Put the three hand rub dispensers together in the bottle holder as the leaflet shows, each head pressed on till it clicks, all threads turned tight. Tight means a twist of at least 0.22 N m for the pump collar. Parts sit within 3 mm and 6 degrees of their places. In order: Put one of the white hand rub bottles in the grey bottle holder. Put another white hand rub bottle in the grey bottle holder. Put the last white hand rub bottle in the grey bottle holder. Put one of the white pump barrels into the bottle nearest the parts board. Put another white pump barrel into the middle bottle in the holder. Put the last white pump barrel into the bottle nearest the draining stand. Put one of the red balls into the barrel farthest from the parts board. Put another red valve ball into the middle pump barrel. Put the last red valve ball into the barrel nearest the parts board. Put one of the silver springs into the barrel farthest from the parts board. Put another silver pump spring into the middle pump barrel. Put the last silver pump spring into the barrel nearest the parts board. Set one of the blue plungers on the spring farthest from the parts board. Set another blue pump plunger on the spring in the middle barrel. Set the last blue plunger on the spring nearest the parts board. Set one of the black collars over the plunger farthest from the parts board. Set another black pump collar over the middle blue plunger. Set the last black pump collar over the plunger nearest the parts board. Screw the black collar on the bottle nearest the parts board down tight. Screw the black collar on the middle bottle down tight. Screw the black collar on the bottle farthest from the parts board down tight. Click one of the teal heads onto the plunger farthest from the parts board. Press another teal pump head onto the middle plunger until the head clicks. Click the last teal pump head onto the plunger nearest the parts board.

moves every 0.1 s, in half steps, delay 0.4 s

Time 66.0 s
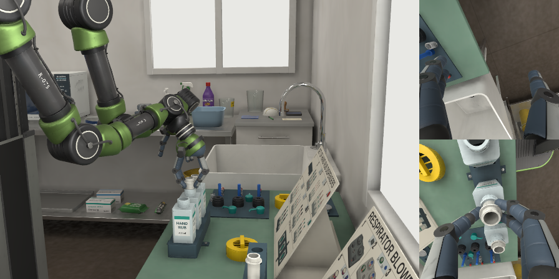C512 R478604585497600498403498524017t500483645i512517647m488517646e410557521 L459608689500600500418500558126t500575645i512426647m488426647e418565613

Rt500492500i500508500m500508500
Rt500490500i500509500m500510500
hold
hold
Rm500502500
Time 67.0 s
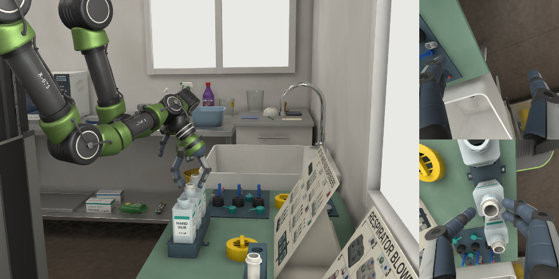C512 R478604585497600498403498524042t500470646i512529647m488529646e410557521 L459608689500600500418500558126t500575645i512426647m488426647e418565613

R498466495
R505452476
R513448449500502500500i500501500
R525450412500504500500
R534454383500508500500
R539466362500510500500
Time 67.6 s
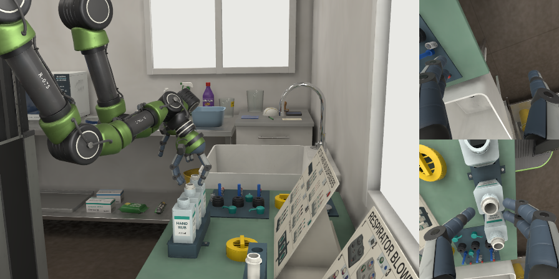C512 R478601585497600498403498524045t500468646i512530646m488530646e410557521 L459608689500600500418500558126t500575645i512426647m488426647e418565613

R543476353500510500500
R544486346500510500500
R544494346500512500500
R544500346500512500500
R546504347499512497500
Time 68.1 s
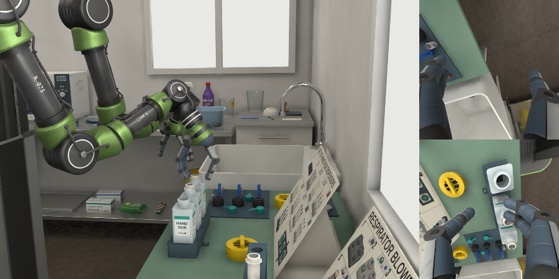C512 R485591563497600499404497528046t500468646i512531646m488531646e410560513 L459608689500600500418500558126t500575645i512426647m488426647e418565613

R544510346499512497500
R544514346499514497500
R544516346500514500500
R546518347500512500500
R546520347501512498500
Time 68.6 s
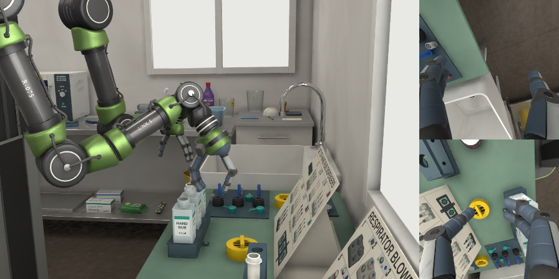C512 R495591530497600500407497536046t500468646i512531646m488531646e408564500 L459608689500600500418500558126t500575645i512426647m488426647e418565613

R545522349499510497500
R542522352499510497500
R540522360499508497500
R533518381499506497500
R525514406498504499500
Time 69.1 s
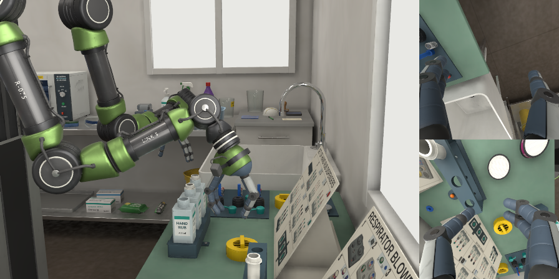C512 R506595497497600501411497545046t500468646i512531646m488531646e409564492 L459608689500600500418500558126t500575645i512426647m488426647e418565613

R516510437
R509506462
R504500482
hold
hold
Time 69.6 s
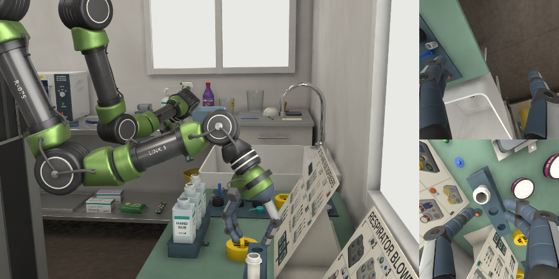C512 R514599471498600501413497549046t500468646i512531646m488531646e415563485 L459608689500600500418500558126t500575645i512426647m488426647e418565613

hold
R497516497501502498500t500502500i500499500m500499500
R497534497503502499500t500505499i500497500m500497500
R496550498t500501500i500499500m500499500
R498554499t500504499i500497500m500496500
R498546499t500501500m500498500
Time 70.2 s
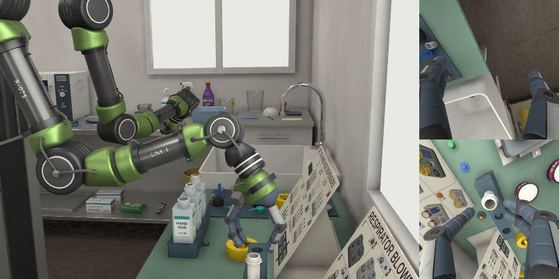C512 R515600467498600500413498550046t500468646i512531646m488531646e416562484 L459608689500600500418500558126t500575645i512426647m488426647e418565613

R498530499t500503500
R498514499t500499500i500500501
Rt500500501i500499500
Rt500499500
hold
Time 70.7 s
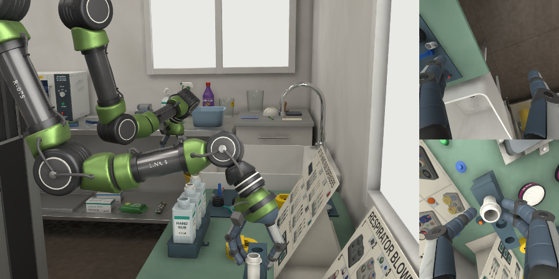C512 R515609467498600502414497550039t500472645i512528646m488528646e415563484 L459608689500600500418500558126t500575645i512426647m488426647e418565613

hold
Rt500505500i500495500m500495500
hold
Ri500495500
Rt500505500i500495500m500495500
Rt500505500i500495500m500495500
Rt500505500i500495500
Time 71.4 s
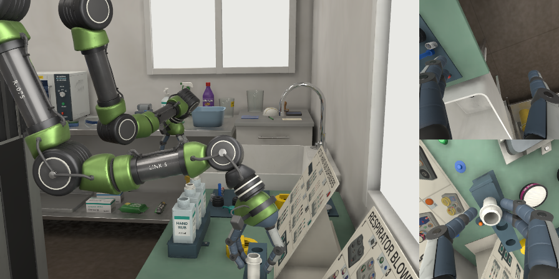C512 R515611467498600502414498550035t500473645i512525647m488526646e415563484 L459608689500600500418500558126t500575645i512426647m488426647e418565613

Rt500505500i500495500m500495500
Rt500505500i500495500m500495500
Rt500499500i500499500
Rt500502499i500498499m500499499
Rt500506497i500496498m500497498
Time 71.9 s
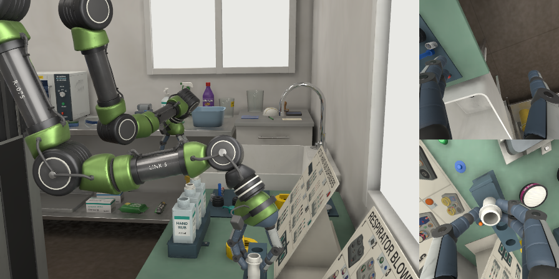C512 R515611467498600502414498550021t500481645i512518647m488519646e415563484 L459608689500600500418500558126t500575645i512426647m488426647e418565613

Rt500509497i500495498
R498490499t500507498m500496499
R498472499
R498446499
R496420498
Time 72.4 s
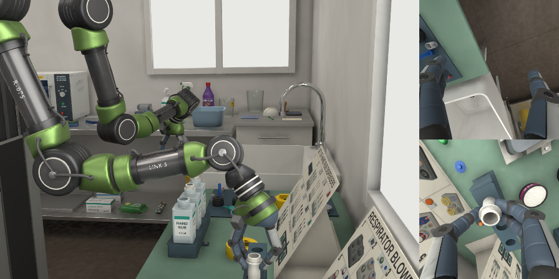C512 R515611467498600502414497550018t500482645i512517647m488517646e415563484 L459608689500600500418500558126t500575645i512426647m488426647e418565613

R497402497
R497392497
R498396499
R497406503
R492420518501496503500
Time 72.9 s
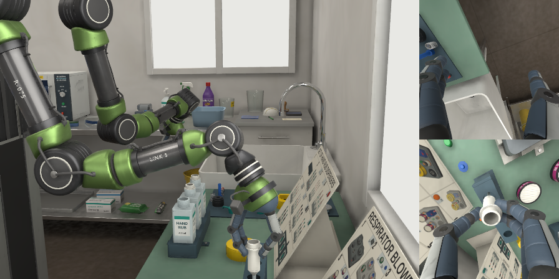C512 R515604467498600502414498550018t500482645i512517647m488517646e416562484 L459608689500600500418500558126t500575645i512426647m488426647e418565613

R480438544501492503500
R469450578502486505500
R456458610504482506500
R449464631503478508500
R446470642505474509500
